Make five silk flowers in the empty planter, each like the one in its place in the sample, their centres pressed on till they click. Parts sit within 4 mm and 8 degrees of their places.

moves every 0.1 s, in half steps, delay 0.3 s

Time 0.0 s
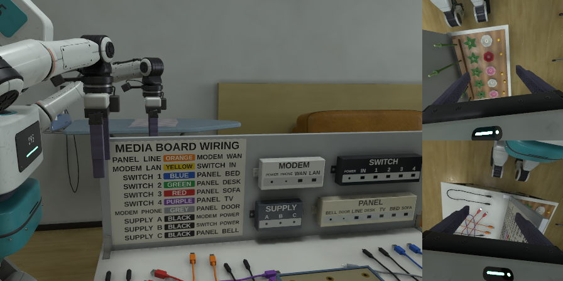C513 R438566443500600500480500598128e420511371 L453577532500600500480500598128e392522574

hold
R500496500 L500496500
R500486500e500486500 L500486500e500486500
R500474500e500472500 L500474500e500472500
R500464500e500462500 L500464500e500462500
R500456500e500458500 L500454500e500458498
R500448500e500456502 L500448500e500456498
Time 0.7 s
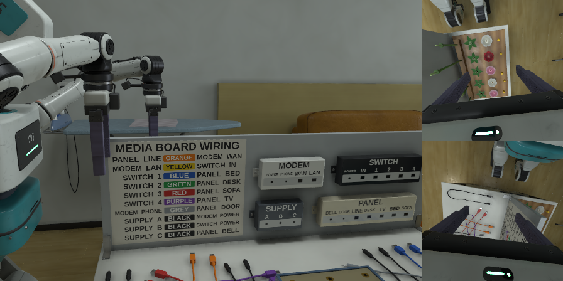C513 R438563443500600500480500598128e420510371 L453575532500600500480500598128e392521574

R500450500e500458502 L500452500e500458498
R500460500e500460500 L500460500e500460500
R500460500e500460500 L500460500e500460500
R500462500e500460500 L500462500e500460500
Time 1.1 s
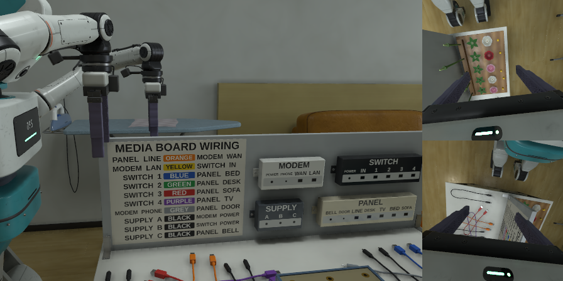C513 R438553443500600500480500598128e420501371 L453564532500600500480500598128e392512574

R500462500e500460500 L500462500e500460500
R500462500e500460500 L500462500e500460500
R500460500e500460500 L500460500e500460500
R500462500e500460500 L500460500e500460500
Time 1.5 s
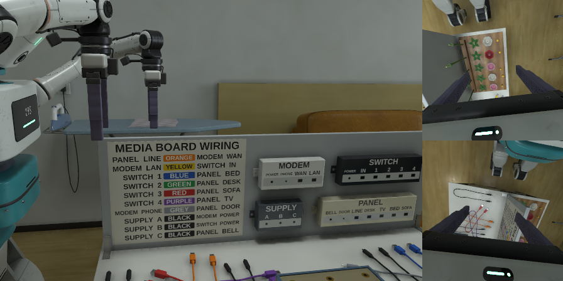C513 R438544443500600500480500598128e420491371 L453555532500600500480500598128e392503574

R500462500e500460500 L500462500e500460500
R500460500e500460500 L500460500e500460500
R500460500e500460500 L500460500e500460500
R500466500e500462498 L500466500e500462502
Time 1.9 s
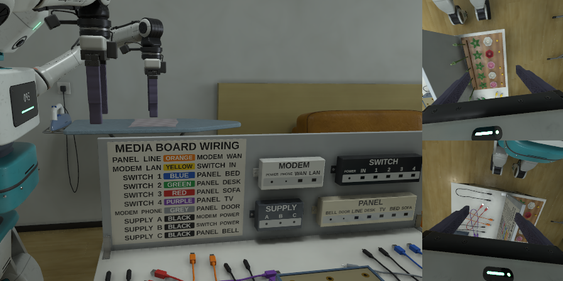C513 R438535443500600500480500598128e420482371 L453546532500600500480500598128e392494574

R500478500e502468498 L500478500e501470504
R500490500 L500492500e502486502
hold
hold
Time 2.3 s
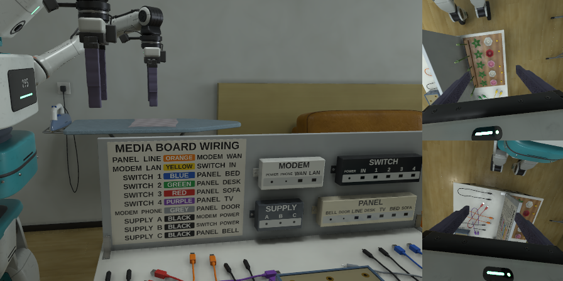C513 R438527443500600500480500598128e420474371 L453538532500600500480500598128e392485574

hold
hold
hold
B500500499
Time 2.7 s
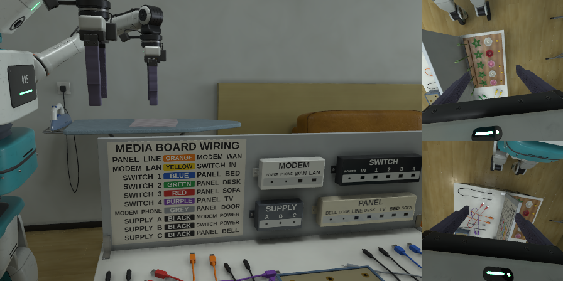C513 R438527443500600500480500598128e420472371 L453538532500600500480500598128e392483574

B501500497
B502500495
B503500492
B503500490
B503500488
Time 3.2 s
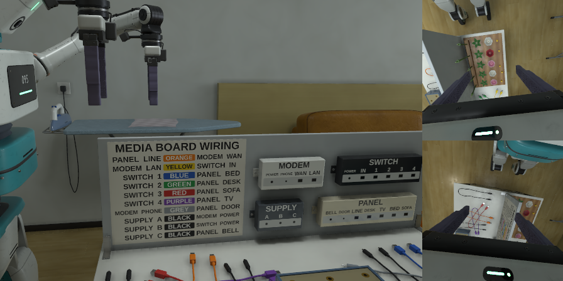C513 R438526443500600500480500598128e420472371 L454538531500600500480500598128e393483574

B504500487
B505500486
B505500485
B505500484
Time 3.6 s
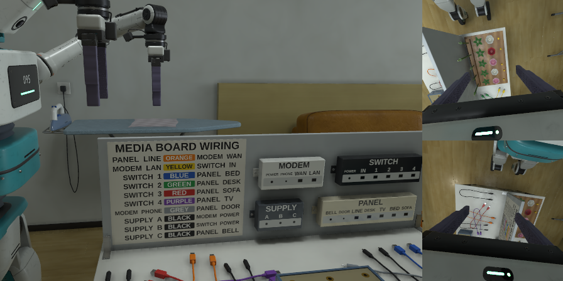C513 R438527440500600500484500599128e418472369 L457538528500600500483500599128e397483573

B505500483
B505500483
B505500484
B505500485
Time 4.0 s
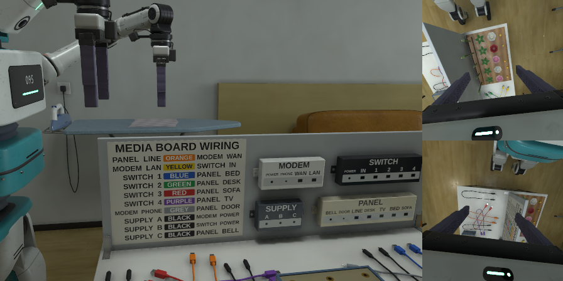C513 R440527436500600500488500599128e416472366 L463538523500600500488500599128e405483571

B504500486
B504500487
B504500488
B503500490
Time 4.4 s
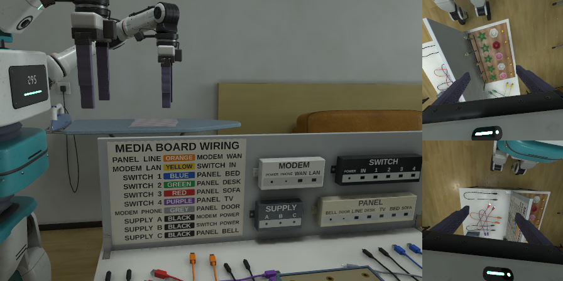C513 R440527432500600500493500600128e413472363 L468538518500600500493500600128e412483568

B502500492
B502500495
B501500497
L500500500
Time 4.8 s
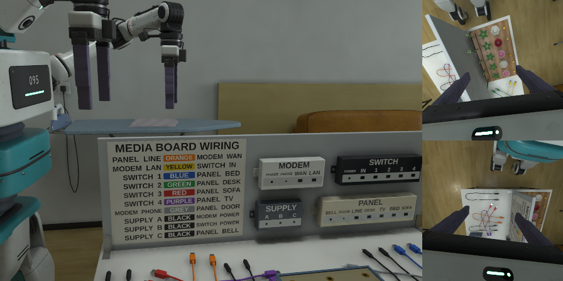C513 R441527429500600500497500600128e411472361 L471538514500600500496500600128e418483566

hold
hold
hold
hold
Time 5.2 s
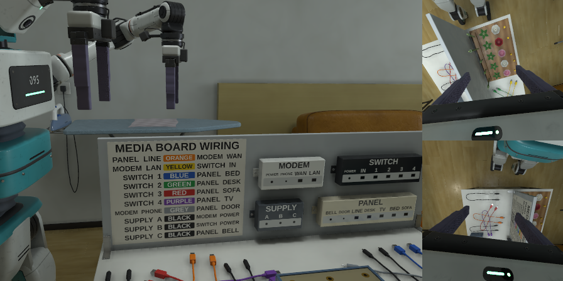C513 R441527428500600500498500600128e410472361 L472538513500600500497500600128e419483565

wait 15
B500500493
B499500477
R500500498 L500500498 B498500461
B498500453
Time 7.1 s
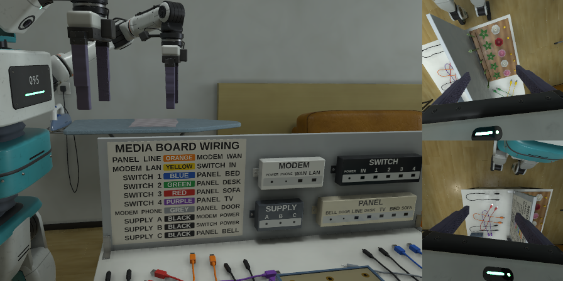C513 R441526428500600500498500600128e410472361 L472538513500600500498500600128e419483565

B499500458
B499500472
hold
hold
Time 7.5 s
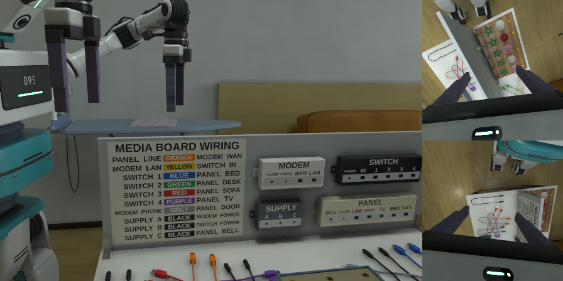C513 R435526418500600500510500600128e399472355 L476538498500600500509500600128e429483558

R500500502 L500500502
hold
hold
hold
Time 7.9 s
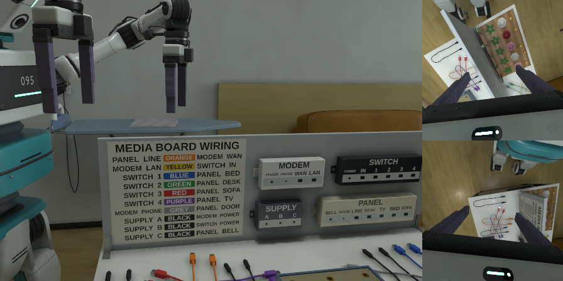C513 R433526415500600500513500599128e393472353 L477538494500600500513500599128e433483554

hold
L505522503500508500460
L509546509498518498460
L516566514497526496460
L518578515497530496500
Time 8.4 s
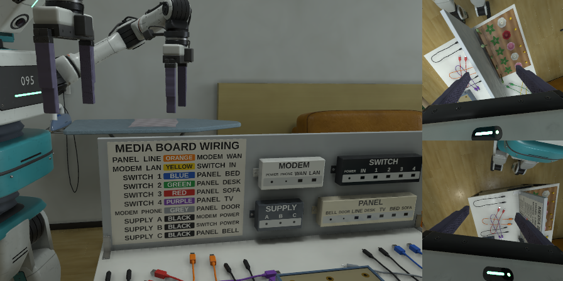C513 R434526416500600500513500599128e393472353 L477538495500600500513500599128e433483554

L518586515497532496460e505540523
L520588515497534496460e503538522
L520588515497534496460e503542522
L518588515495534497460e503542520
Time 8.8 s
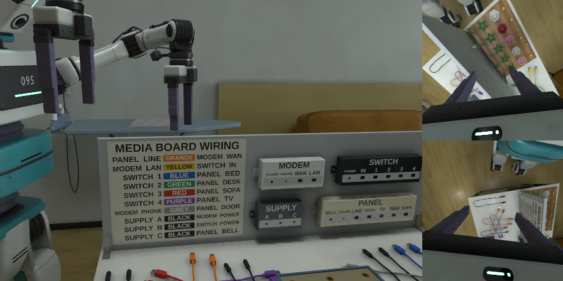C513 R434527416500600500513500599128e393472353 L480551497502600498530501595092e435490559

L519586517495534497460
L518586515497534494477
L518586515497534494500
L518588515497534496500
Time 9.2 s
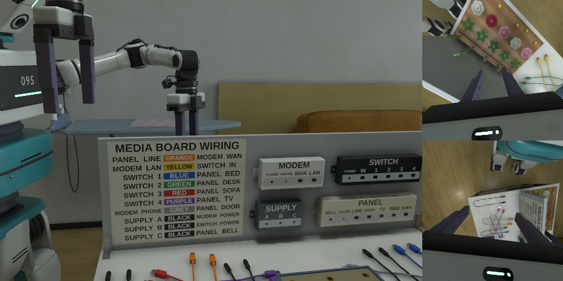C513 R434527416500600500513500599128e393472353 L485574501503600494557503582048e436500563

L521588517497532496500e505540503
L520586515495532495500e504536501
L518586515495534495500
L519586517497534494500
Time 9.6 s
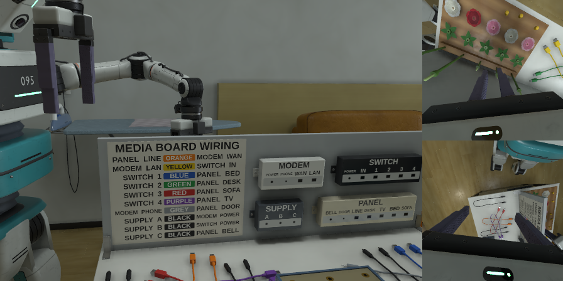C513 R434526416500600500513500599128e393472353 L489593504504600491577502564027e437510565

L516582514497532494500
L516572512497528496500
L514554510497522496500
L509536507499514496500
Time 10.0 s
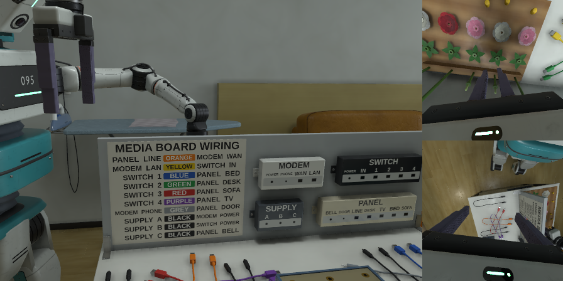C513 R434527416500600500513500599128e393472353 L493613508504599487591501542027e438519565

L503518504500506498500
hold
hold
hold
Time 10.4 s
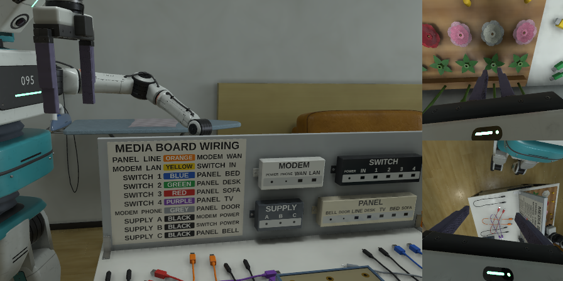C513 R434527416500600500513500599128e393472353 L495624510504599486596500528027e439527563

L501500508
L502502514
L501516510e502502498
L500532502e505508491
L500534498
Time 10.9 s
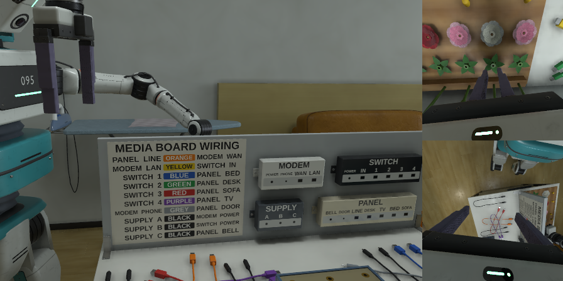C513 R434527416500600500513500599128e393472353 L496624511504599485596500528027e439527563

L500530500
L500516500
L500504500
hold
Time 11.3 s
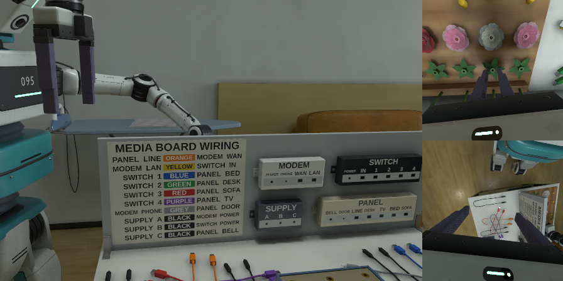C513 R434527416500600500513500599128e393472353 L496629512504599485596500528027e439529562

L500500500500500500486
hold
hold
L500502500
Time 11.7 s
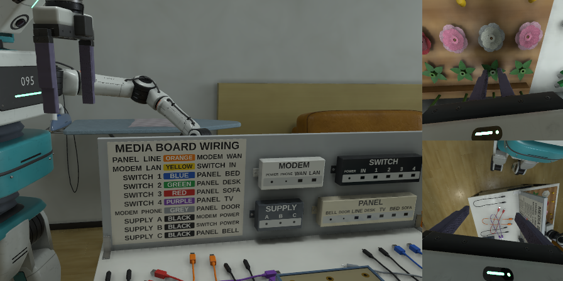C513 R434526416500600500513500599128e393472353 L496631512504599485596500528027e440530562

hold
hold
hold
hold
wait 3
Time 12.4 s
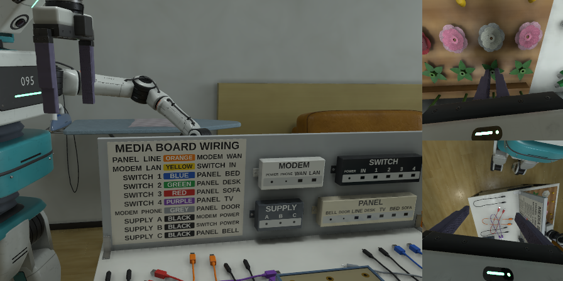C513 R434527416500600500513500599128e393472353 L496631512504599485596500528014e440530562

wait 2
L500480500
L500458500
L500440500
L500432502
L500428500e496462511
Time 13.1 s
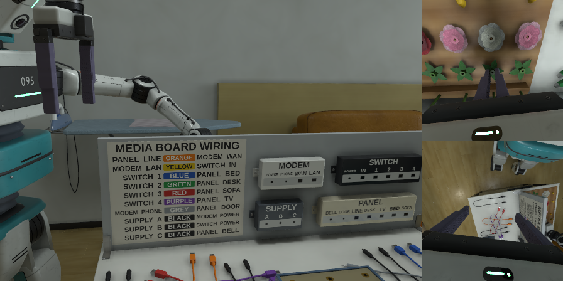C513 R434527416500600500513500599128e393472353 L496631512504599485596500528013e439530562

L500428498
L499430494
L496432486
L492436471500504500500
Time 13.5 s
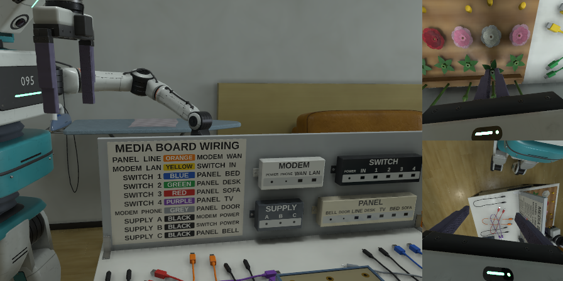C513 R434526416500600500513500599128e393471353 L496615512504599485596500528013e438522566

L485446454500508500500
L481462440500512502500e516478473
L481478438500512502500e518480469
L484488450500510500500
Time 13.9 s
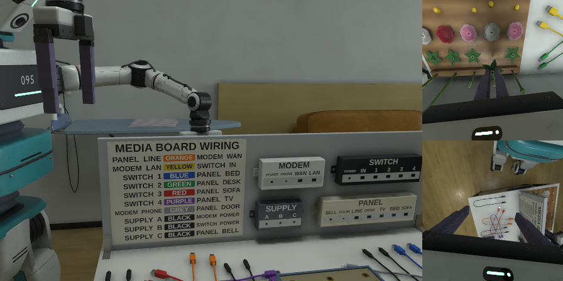C513 R434527416500600500513500599128e393471353 L495600509505599485596500527013e437516567

L491494465500506500500
L495498482
hold
hold
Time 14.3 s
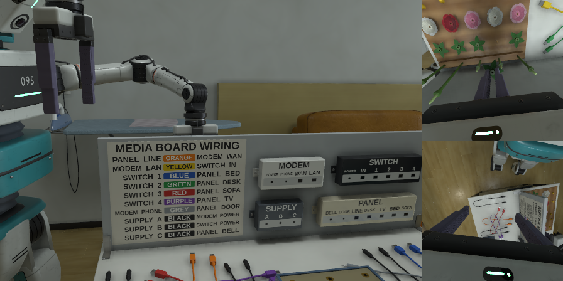C513 R434527415500600500513500599128e393472353 L491594496503599485598500519013e440512561

hold
L516504502
L535506503
L541512504
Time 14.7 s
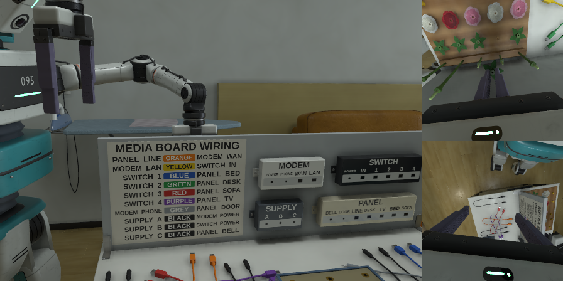C513 R434526416500600500513500599128e393472353 L490594494503599485598500518013e441512560

L535518505
L521526503
L508530501
L500528500
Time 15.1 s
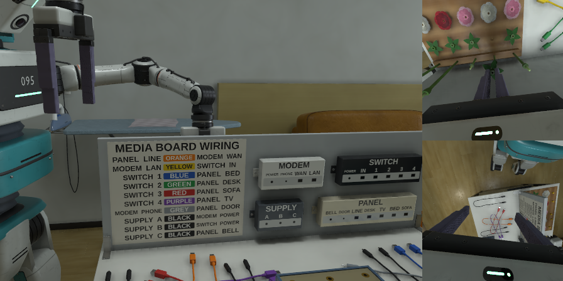C513 R434527416500600500513500599128e393472353 L497596495502599485598501518013e443514557

L500520500
L500518500
L500516500
L500510500
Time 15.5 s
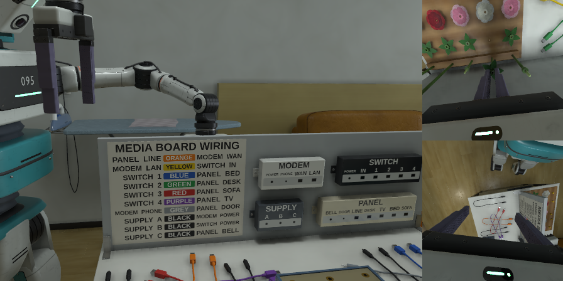C513 R434527416500600500513500599128e393472353 L499602495502599485598500518013e444518555

hold
hold
L500508500
L500516500
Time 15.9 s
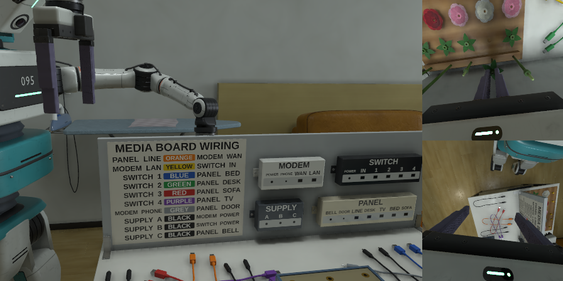C513 R434527416500600500513500599128e393472353 L499605495503599485598500518013e444519555

L500518500
L500514500500500500511e502502498
L500508500e502498500
Le500498500
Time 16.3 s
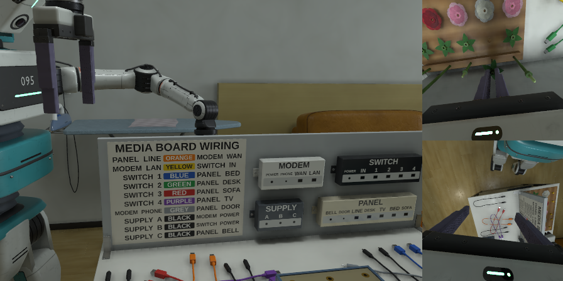C513 R434527416500600500513500599128e393472353 L499607495503599485598500518013e444520555

hold
hold
hold
L500496500
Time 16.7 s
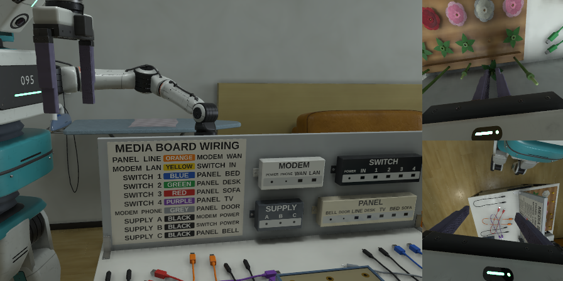C513 R434526416500600500513500599128e393471353 L499608495503599485598500518024e444521554

L500478500
L501462504
L494478531500502500500
L488506558500504500540
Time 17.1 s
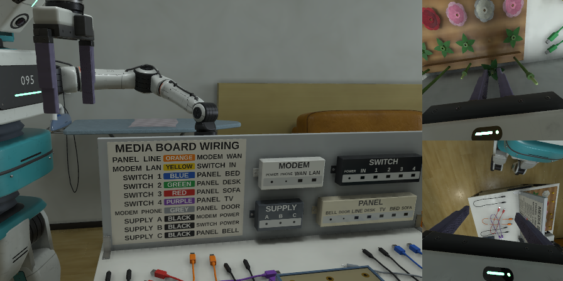C513 R434527416500600500513500599128e393471353 L499608495502599485598500518024e444520554

L487534577500506500540e471508549
L486552583500506500540
L484560583500506500540
L482560584500504500540
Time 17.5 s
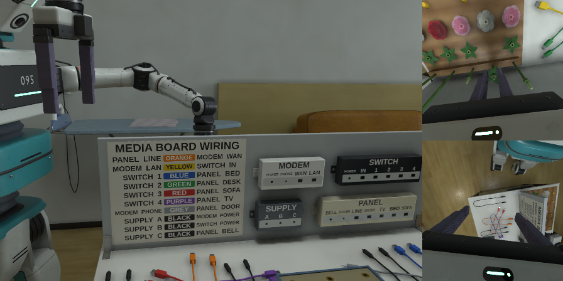C513 R434527416500600500513500599128e393471353 L497605504503599485599500516024e441519560

L485552577500504500531
L489544564
L491534548500502500500
L493522533e493504509
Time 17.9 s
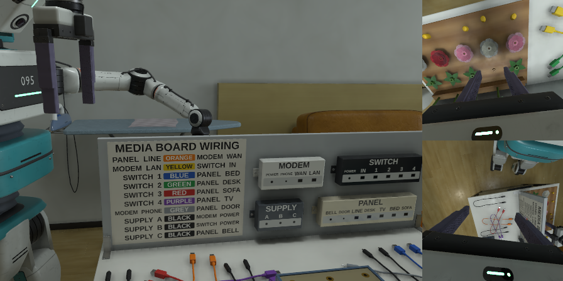C513 R434526416500600500513500599128e393472353 L494618522502599485599500512064e434524570

L498510516502502500500
hold
hold
hold
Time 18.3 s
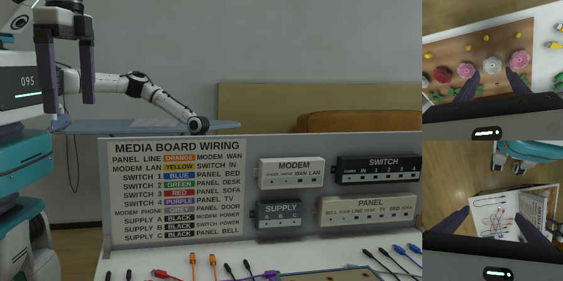C513 R434527416500600500513500599128e393472353 L492625532502599485599500510072e431527574

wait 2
L499500506
L498504510
L499518508
L500532502
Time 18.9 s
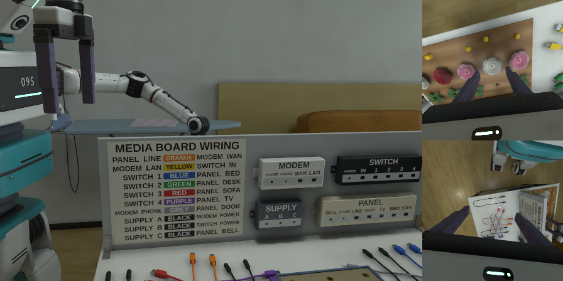C513 R434527416500600500513500599128e393472353 L492625532502599485600500510072e431527574

L500534498
L500530500
L500518500
hold
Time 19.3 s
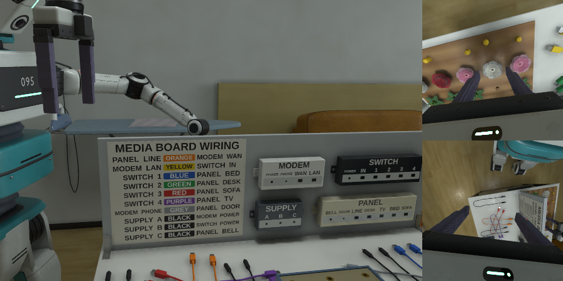C513 R434527416500600500513500599128e393472353 L492629533502599485600500510072e431528574

hold
L500500500500500500481
hold
hold
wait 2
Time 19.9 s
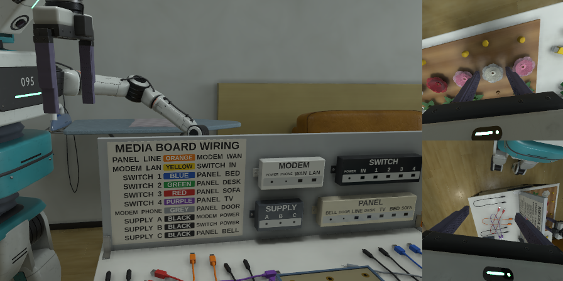C513 R434527416500600500513500599128e393472353 L492633533502599485600500510072e431531573

hold
hold
hold
hold
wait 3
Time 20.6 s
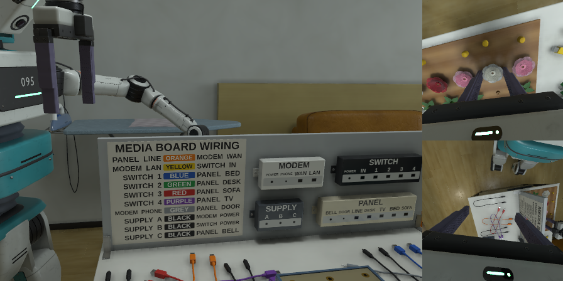C513 R434527416500600500513500599128e393472353 L492633533502599485600500510055e431531573

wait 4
L498480500
L500456498
L501438492
L500432484e493466509
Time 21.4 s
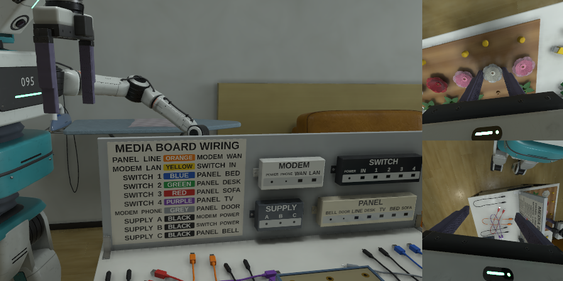C513 R434527416500600500513500599128e393472353 L492633533502599485600500510053e431531573

L497430468500498502500e502464500
L497434452500496502500e509470493
L498440432500496500500e514474484
L496446416498496500500e523478474
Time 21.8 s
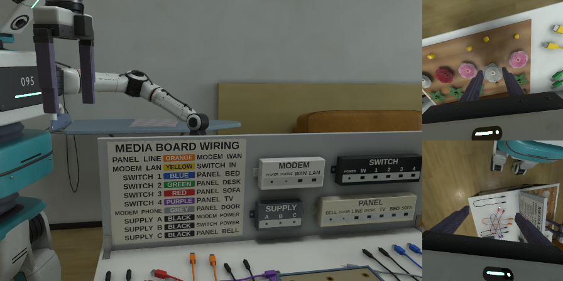C513 R434526416500600500513500599128e393472353 L492620532502599485600499510053e430525575

L495450410498494502500e531478463
L495456410500494502500
L496460418500496500500
L496466430
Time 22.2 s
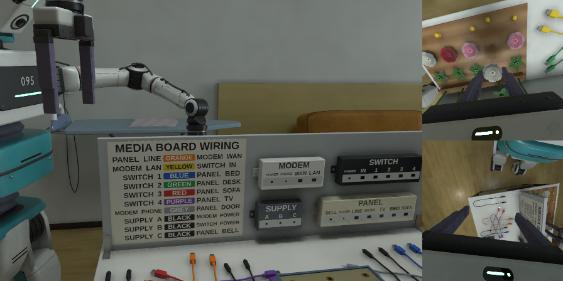C513 R434527416500600500513500599128e393472353 L491607517502599485599500513053e433519572

L496474448500498500500
L499482464
L499492482498498500500
hold
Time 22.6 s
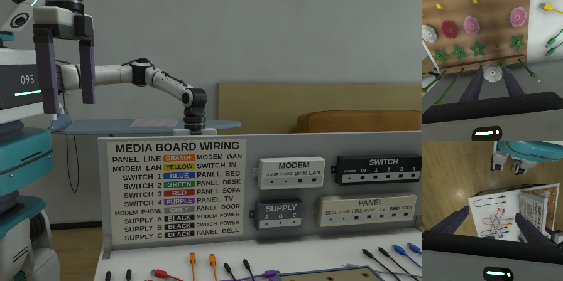C513 R434527416500600500513500599128e393471353 L490598499502599486599500516053e439515564

hold
hold
L521500505
L542502508e513502478
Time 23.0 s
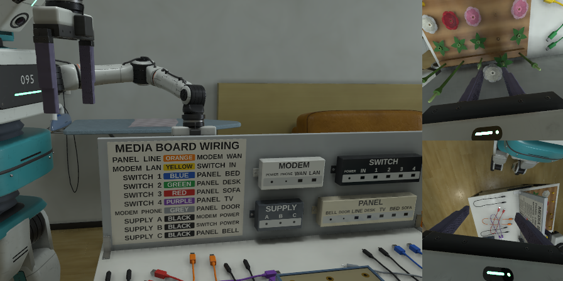C513 R434527416500600500513500599128e393471353 L490595494503599485598500518053e440514561

L544510508e513500476
L535520505e511510480
L519528503
L506534501
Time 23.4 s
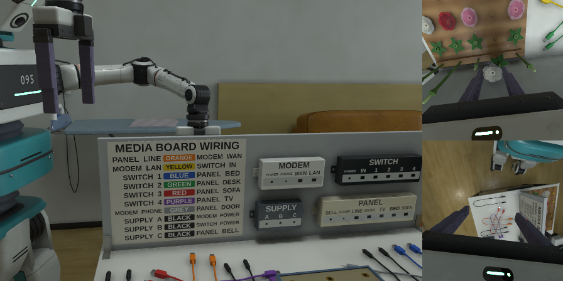C513 R434527416500600500513500599128e393471353 L494595495502599485598500518053e442514559

L500532500
L500526500
L500520500
L500518500
